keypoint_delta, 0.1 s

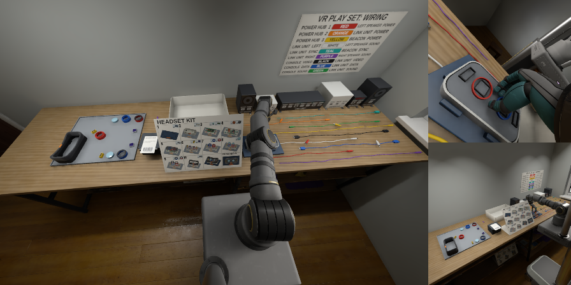R 288 698 510, 1 100 -1, 9 -1 -100, 20, tips 13 23 105, 18 55 105, 4 54 104. Base. Head -5 55. Camera 1539, 0 82 57, 100 0 0

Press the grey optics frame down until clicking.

R501511499499500506500500497t500500499i500500501m500503502 B500500500
